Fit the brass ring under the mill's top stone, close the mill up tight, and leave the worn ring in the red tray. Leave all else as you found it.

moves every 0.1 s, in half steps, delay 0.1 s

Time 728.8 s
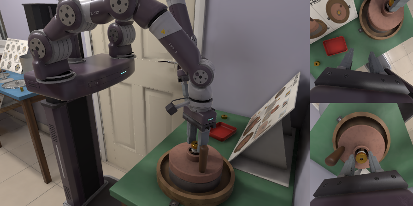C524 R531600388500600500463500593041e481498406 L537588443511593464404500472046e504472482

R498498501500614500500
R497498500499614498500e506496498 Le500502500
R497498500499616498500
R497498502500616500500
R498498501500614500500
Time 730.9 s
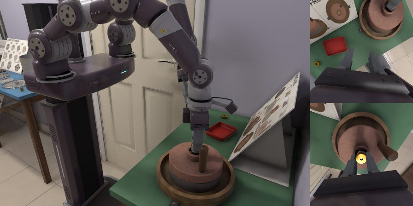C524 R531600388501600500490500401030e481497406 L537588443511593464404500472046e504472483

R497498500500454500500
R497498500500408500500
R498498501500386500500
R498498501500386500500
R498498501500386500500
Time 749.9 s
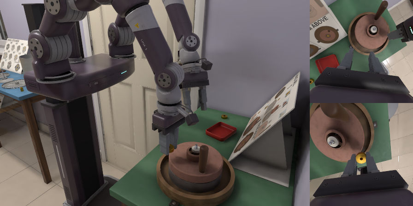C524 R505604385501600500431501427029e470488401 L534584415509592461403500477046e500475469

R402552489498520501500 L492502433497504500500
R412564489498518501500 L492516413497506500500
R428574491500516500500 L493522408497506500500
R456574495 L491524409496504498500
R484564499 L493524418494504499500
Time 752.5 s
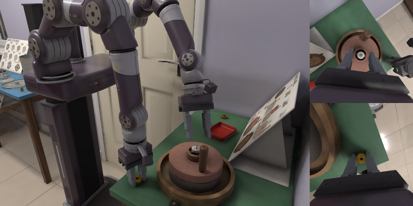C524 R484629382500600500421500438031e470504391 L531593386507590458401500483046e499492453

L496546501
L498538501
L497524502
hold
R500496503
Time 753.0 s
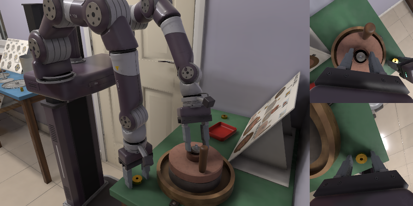C524 R485629382500600500421500438054e471504391 L530603386507590458401500483046e501499450

hold
hold
R498498501 L500498503500500500460
L500498503500500500460
L500498503500500500468
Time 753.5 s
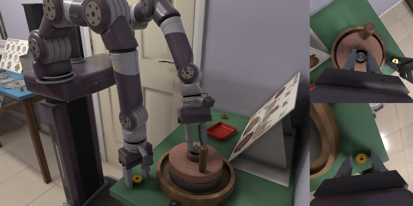C524 R485629382500600500421500438054e471504392 L530603386507591458401500483026e501499450

hold
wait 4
L500496503
L500480503
R500496503 L498460504
R500478503 L498442514
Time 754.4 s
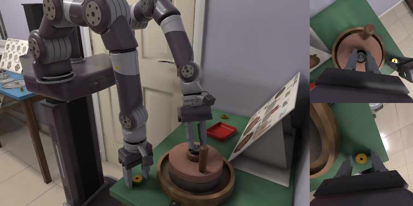C524 R485629382500600500421500438054e470504391 L530600386507590458401500483027e501498450

R501458502500500500522 L499440528500498500500
R512432503 L499476556500494500500
R526416508499498498500 L499524578500490500500
R553416510491494492500 L503554590500488500500
R577426509484490485500 L503562593501488502500
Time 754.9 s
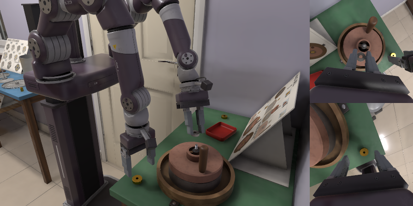C524 R488614383502600499422500438076e468493395 L531596398510590458402500478027e500488457

R594438512481486482500 L501564594503488500500
R599448515483486480500 L498562594502488499500
R600452517483486480500e507494522 L497564592502488499500e498548551
R600452517483488480500 L497564592501490502500
R599452515482488483500 L499564591501490502500
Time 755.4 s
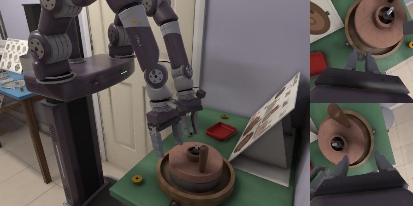C524 R513600385518597484430501429076e468485407 L532612421514590459405500468026e501498468

R592456513482488483500 L498560584500490500500
R568478511488490487500 L496556561502492499500
R543498508493494490500 L496550535502494499500
R518506501 L496540515
R504502499 L498530504
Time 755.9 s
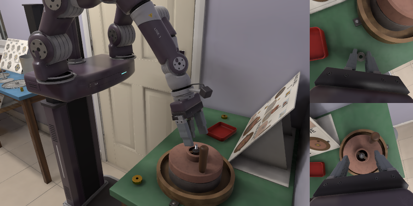C524 R532594388530592474436500423076e471487414 L532627437516590460408500461026e500511479

L498514501
L497506502
hold
hold
hold
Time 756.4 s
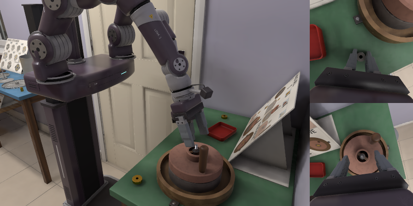C524 R532594387531592475436500423076e471488414 L533629436517590460408500461026e500514479

hold
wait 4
R498514501 L497502502501500502523
R500530500 L497500502
R500546500 L498498501
R500552500
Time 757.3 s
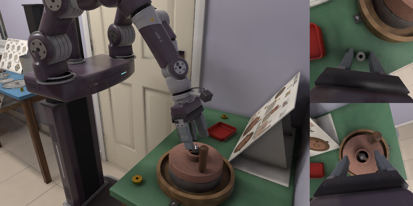C524 R532597387530592475436500423076e472490414 L532629437516590460408499461049e501514479

R497546502 L497496500
R497534502
R498518501
hold
L498498501
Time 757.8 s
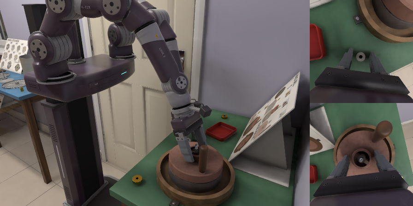C524 R532608387530592475436500423076e475499413 L532629437516590460408500461049e500514479

hold
hold
R498498501499500498460
R498498501500500500460
R498498501500500500460
R498498501500500500490
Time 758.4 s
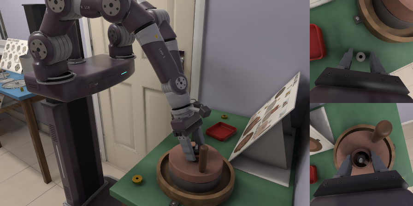C524 R532608387531592474436500423056e474499413 L532629437516590460408500461049e500514479

R498498501499500498490
R498498501500500500490
hold
hold
hold
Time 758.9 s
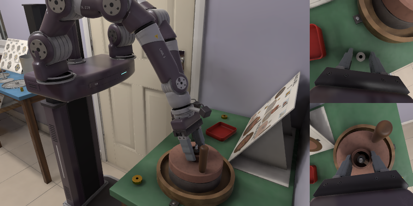C524 R532608387530592474436500423056e474499413 L533629437516590460408500461049e500514479

R498496501
R498492501
R498484501
R498474501
R500456500
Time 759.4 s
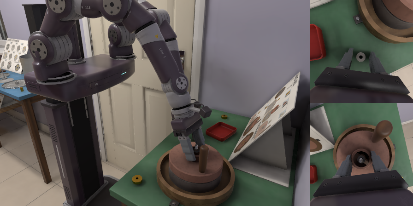C524 R532608387530592475436500423056e474499413 L533629436516590461408499461049e500514479

R500440503
R500426503
R500416500
R500414500
R494406499 L497494502
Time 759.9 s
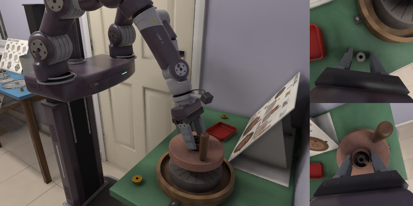C524 R532595387530592475436500423056e472488414 L533629436516590461408499461049e500513479

R475420486498506497500 L497478502
R453442470498512497500 L496458495
R430472457499518498500 L496442471499504498500
R421484452499520498500 L497434442500508500500
R414494449497522500500 L495436421500510500500
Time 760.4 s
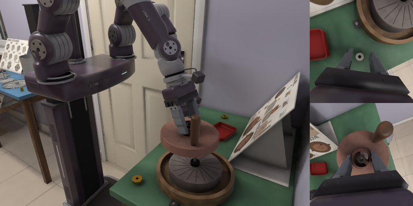C524 R523582382529592473430500428056e463477413 L532621434516590460407500462049e499507478

R414496449498522501500e457498482 L495442411500512500500
R415494454500522500500 L496444405500514500500
R420492457500520500500 L497444407500514500500
R435492467497516500500 L497442407499512498500
R452490476497512500500 L497440407497512500500
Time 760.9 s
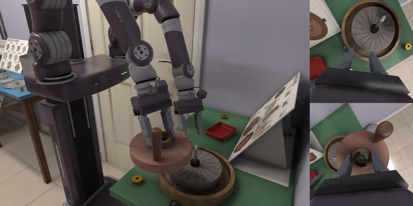C524 R502583369523592468418501443056e451475409 L531607411512591460404500473049e502494462

R474488489 L499440408496512501500
L499444413497512500500
L504462432499508498500
L502486456499504498500
L499498478497502500500
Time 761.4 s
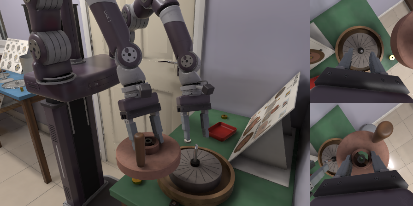C524 R495584365521592466415500447056e448475408 L530595389507591459402500482049e499492453

hold
R498488504
hold
hold
hold
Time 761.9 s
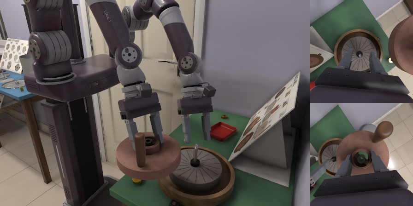C524 R495584365521592466415500447056e448475408 L530595386507591458401500483049e499493452

hold
R499486508 L501496504
hold
hold
hold
hold
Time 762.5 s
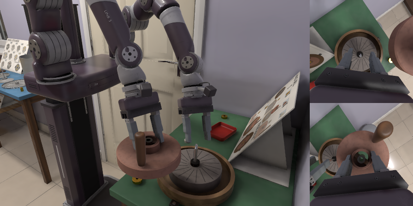C524 R496583365521592466415500447056e448475408 L530595386507590458401500483049e499493452

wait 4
L496512505
L496528505
L498550504
L498564504
L498566504
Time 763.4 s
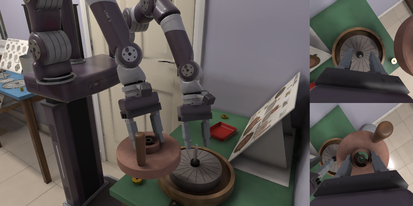C524 R496583365521592466415500447056e448475408 L530605386507591458401500483049e501500450

L498560504
L498546504
L498532504
L498516504
hold
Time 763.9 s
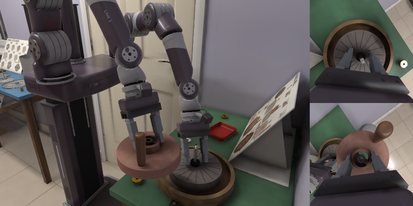C524 R496583365521592466415500447056e448475408 L530616386507591458401500483049e502508447

hold
hold
L498498504500500500460
L498498504500500500460
L498498504500500500465
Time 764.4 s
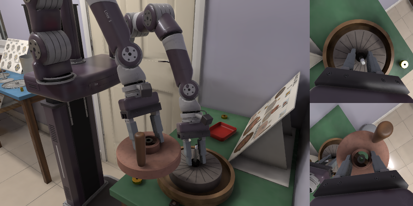C524 R496583365521592466415500447056e448475408 L530616386507591458401500483029e503509447

hold
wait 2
L498494504
L498478504
L498454504
L499430506
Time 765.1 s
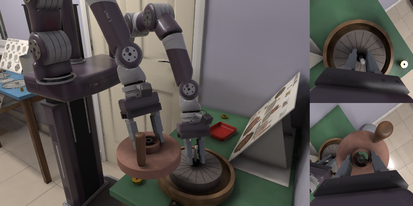C524 R496583365521592466415500447056e448475408 L530615386507591458401500483029e502508448

L498414507
L498406507
L501410512500500500500
L520434537500494500500
L537466565500486500500
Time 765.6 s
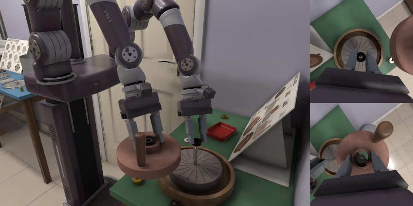C524 R496583365521592466415500447056e448475408 L530594387507590458401500483029e499492453

L548500584500480500500
L553522593500478500500
L553534597500476500500
L553536597502476499500
L553538600502476499500
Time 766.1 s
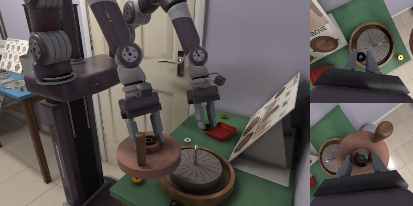C524 R496583365521592466415500447056e448475408 L543595406514590459406499467029e506487462

L553536600502478499500
L552534599500478500500
L553534597500476500500
L552534596502476499500
L551536594502478499500
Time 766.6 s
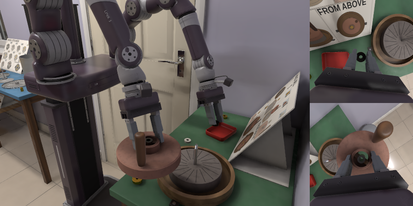C524 R496583365521592466415500447056e448475408 L558604430522590463415499448029e516493473

L549536591502478499500e537530542
L545536584499480498500
L529540556499486498500
L512542526
L500526507502498499500
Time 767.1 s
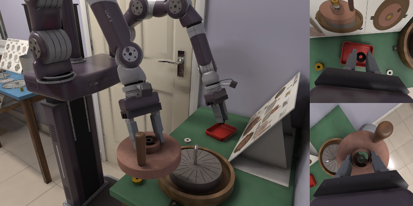C524 R496583366521592466415500447056e448475408 L571615450528590467425499434029e524502484

hold
L497496500
hold
L497500502
L500510503
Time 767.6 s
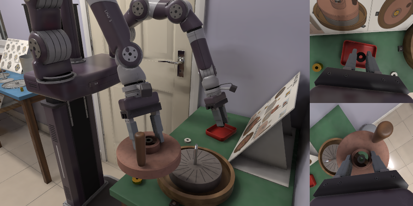C524 R496583366521592466415500447056e448475408 L571618451528590468425500433029e524505484

L501520502
L500528503
L500532503
L497530502
L498520501499500498515
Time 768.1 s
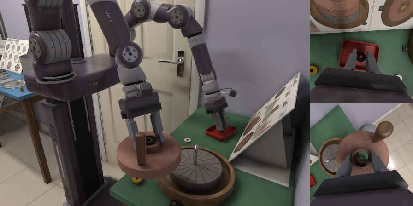C524 R496583366521592466415500447056e448475408 L572625451528591468425500434029e525511483

hold
hold
L497496502500500500500
hold
hold
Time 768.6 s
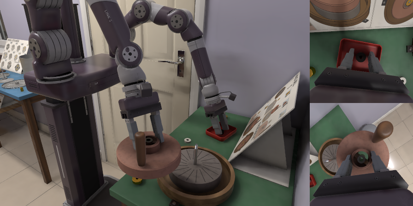C524 R496583366521592466415500447056e448475408 L572628451528590468425500434044e525514483

L497494502
L497478502
L499460506500500500510
L507448522500496500500
L516446545500490500500
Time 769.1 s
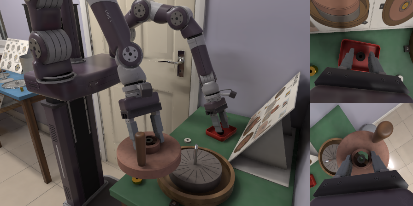C524 R496583366521592466415500447056e448475408 L572624451528590468425500434048e525510484

L527462572500482500500
L536480591501478502500
L540490600501476502500
L541494602501476502500
L540494600501476502500
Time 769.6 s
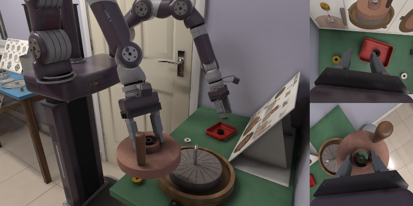C524 R496583366521592466415500447056e448475408 L580615469532591473436500423054e528502494

L535496589500478500500
L523508563502484499500
L511522534502492499500
L504518515
hold
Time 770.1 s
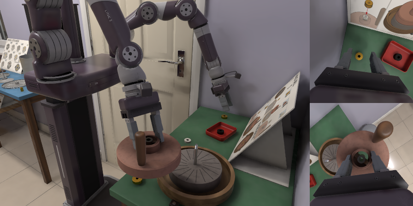C524 R496583366521592466415500447056e448475408 L588617487535591479449499414054e533504504

hold
hold
hold
hold
L496498498
L494500499
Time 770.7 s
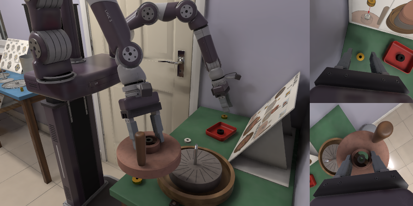C524 R496583366521592466415500447056e448475408 L589618488536591479449500414054e533505504

hold
L496498501
hold
hold
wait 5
L494508505500500500492
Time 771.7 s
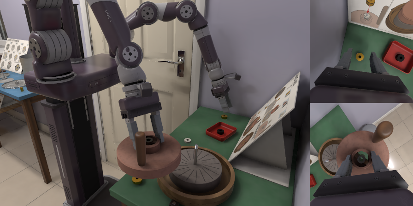C524 R496583366521592466415500447056e448475408 L589619487536591479449500414054e533505504

L490520507
L490532507
L494536505
L494532502
L496524501
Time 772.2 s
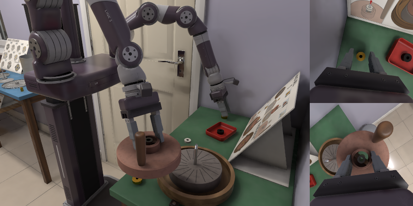C524 R496583366521592466415500447056e448475408 L588626488535591479449500414046e533511505

L497512502
L497504502
hold
hold
L498496501500500500460
L498496501500500500460
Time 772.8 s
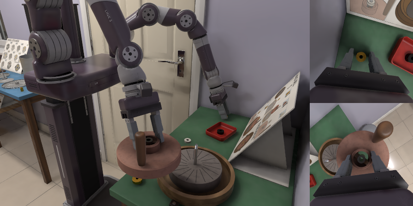C524 R496583366521592466415500447056e448475408 L587629488535591479449500414046e534515505

L496498501500500500466
hold
hold
hold
L498494501
L496478498
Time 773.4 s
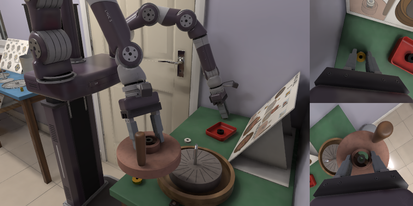C524 R496583366521592466415500447056e448475408 L587629488535591479449500414029e534514504

L490460490
L476454461500508500500
L458456431500518500500
L448462411500524500500
L445466404498524501500
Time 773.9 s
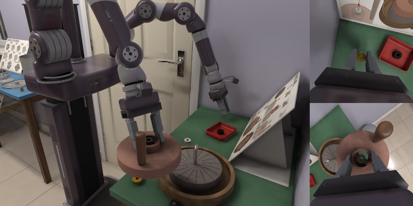C524 R496583366521592466415500447056e448475408 L583620481534591478445500417029e530506500

L444470402498524501500
L444470402498524501500
L444470402498526501500
L445470404498526501500
L445470404497524500500
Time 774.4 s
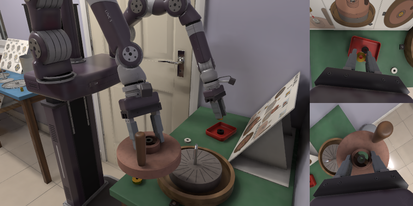C524 R496583366521592466415500447056e448475408 L569612455529591471428500431029e522498486

L444468402497524500500
L442468403498524501500
L445470404500526500500
L445470404500526500500
L446470405498524501500
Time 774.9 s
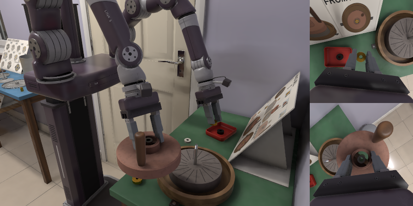C524 R496583366521592466415500447056e448475408 L555605430522591465415501448029e514492472

L445468407498524501500
L446468405497524500500
L446468405497524500500
L446468405497524500500
L449466408498524501500
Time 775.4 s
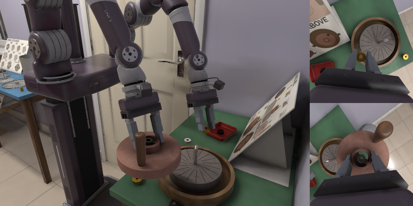C524 R496583365521592466415500447056e448475408 L541597405514591461405500468029e506489460

L452470413498522501500
L464490439498516501500
L478510464497508500500
L490512487497504500500
hold
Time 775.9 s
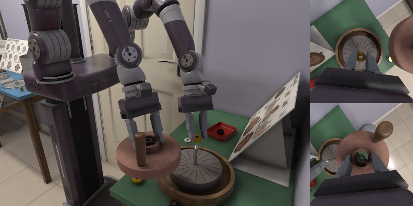C524 R496583365521592466415500447056e448475408 L530594386507591460401500483029e499493452

hold
hold
hold
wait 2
L501496504
hold
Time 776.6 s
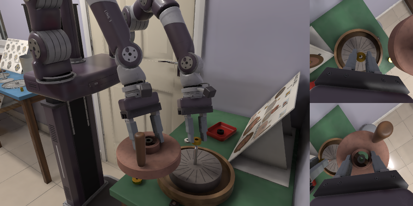C524 R496583365521592466415500447056e448475408 L530595386507591459401500484029e499493452

L499496506
hold
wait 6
L498500504
L498502504
L498506504
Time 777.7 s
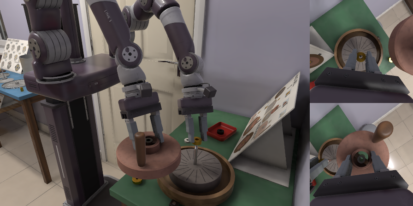C524 R496583365521592466415500447056e448475408 L530596386507591459401500484029e499493452

L498510504
L498518504
L498526504
L499542506
L500556503
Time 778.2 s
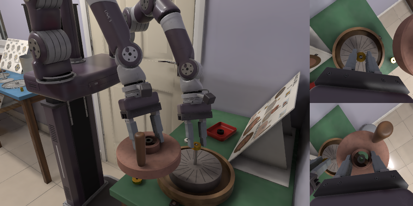C524 R496583365521592466415500447056e448475408 L530601386506591459401500484029e500497451

L500564503
L500560503
L499542506
L498522504
L498508504
